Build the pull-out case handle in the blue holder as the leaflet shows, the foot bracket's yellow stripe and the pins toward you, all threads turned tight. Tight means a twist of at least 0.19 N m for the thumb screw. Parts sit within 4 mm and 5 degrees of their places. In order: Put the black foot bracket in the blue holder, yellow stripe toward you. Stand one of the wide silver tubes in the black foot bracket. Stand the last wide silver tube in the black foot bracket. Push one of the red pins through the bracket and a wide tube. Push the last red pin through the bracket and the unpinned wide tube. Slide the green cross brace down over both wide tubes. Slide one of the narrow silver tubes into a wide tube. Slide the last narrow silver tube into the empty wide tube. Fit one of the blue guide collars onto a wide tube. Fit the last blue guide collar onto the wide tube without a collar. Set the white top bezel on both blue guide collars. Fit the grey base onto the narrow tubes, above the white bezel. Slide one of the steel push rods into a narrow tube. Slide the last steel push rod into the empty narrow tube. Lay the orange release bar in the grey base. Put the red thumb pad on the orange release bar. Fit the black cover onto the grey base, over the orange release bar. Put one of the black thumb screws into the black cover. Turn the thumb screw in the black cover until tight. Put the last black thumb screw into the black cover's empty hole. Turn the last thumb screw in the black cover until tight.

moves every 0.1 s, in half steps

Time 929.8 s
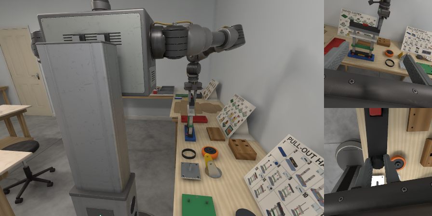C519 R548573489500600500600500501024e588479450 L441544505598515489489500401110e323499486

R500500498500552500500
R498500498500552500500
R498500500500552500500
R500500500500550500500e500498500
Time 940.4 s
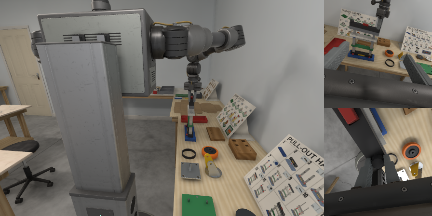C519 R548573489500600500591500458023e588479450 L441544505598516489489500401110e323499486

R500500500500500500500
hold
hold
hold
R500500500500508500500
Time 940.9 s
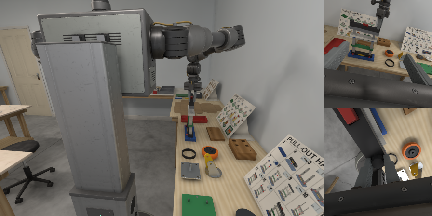C519 R548573489500600500591500458023e588479450 L441544505598515489489500401110e323499486

R500500500500516500500
R500500500500518500500
R500500500500518500500
R502500500500520500500
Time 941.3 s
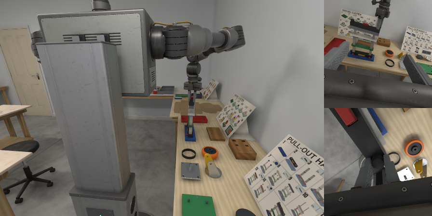C519 R548573489500600500586501448024e588480450 L441544505598515489489500401110e323499486

R500500500500498500500
hold
hold
hold
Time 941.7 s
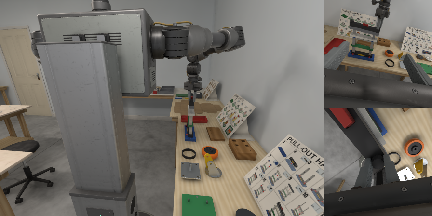C519 R548573489500600500586501449023e588480450 L441544505598516489489500401110e323499486

hold
R502500500500494500500
R502500500500490500511
hold
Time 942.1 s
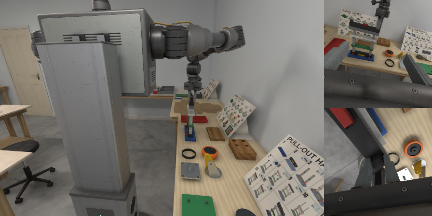C519 R548573489500600500588500452023e588480450 L441544505598515489489500401110e323499486

R500500500500498500500
hold
R500498498
R498486498500506500500
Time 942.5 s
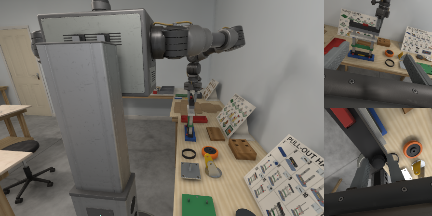C519 R548573489500600500588500453034e588480450 L441544505598515489489500401110e323499486

R498470500500510500500
R498452500500508500500e500466494
R500436498500502500540e497444490
R500424498500500500540e495436488
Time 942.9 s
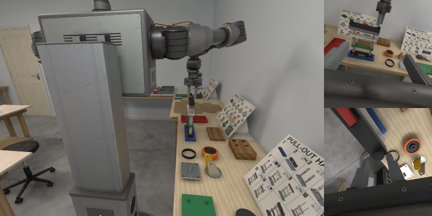C519 R548564489500600501586501449034e588473448 L441544505598516489489500401110e323499486

R500420500500500500540e493434486
R500430500500500500540e493446486
R500446500500500500540e495462488
R500464500498500500540e496474494
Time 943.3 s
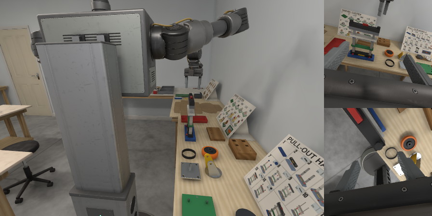C519 R548549489500600501586501449083e587462445 L441544505598515489489500401110e323499486

R500474500498500500527e494480498
R500486500e496486498
hold
hold
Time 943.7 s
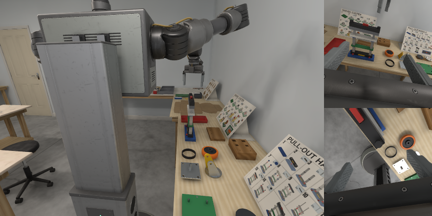C519 R548545489500600500586501449110e586459445 L441544505598515489489500401110e323499486

hold
hold
hold
hold
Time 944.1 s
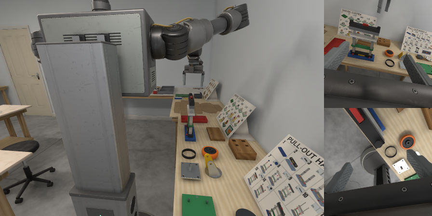C519 R548545489500600500586500449110e586459445 L441544505598516489489500401110e323499486

hold
hold
hold
hold
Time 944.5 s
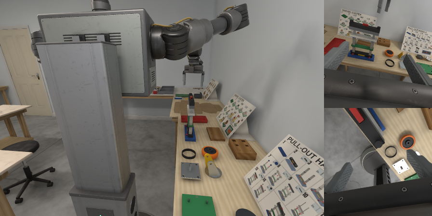C519 R548545489500600500586500449110e586459445 L441544505598515489489500401110e323499486

done
